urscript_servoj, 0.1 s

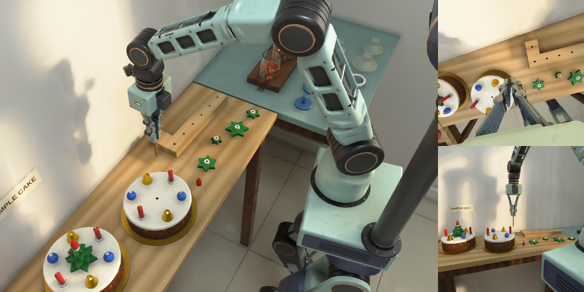R joints -23 23 -24 99 11 57 8, 528 28 181, 6 0 -100, -22 -97 -1, 5. Torso joints 390. Camera 130 708 1018, 20 -63 -75, -95 -31 1
servoj([-0.3950, 0.3983, -0.4224, 1.7321, 0.1855, 0.9890, 0.1360])
rq_move(246)
set_torso([0.390])

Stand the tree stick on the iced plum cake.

servoj([-0.4931, 0.3616, -0.4031, 1.7840, 0.1602, 0.9713, 0.2568])
rq_move(255)
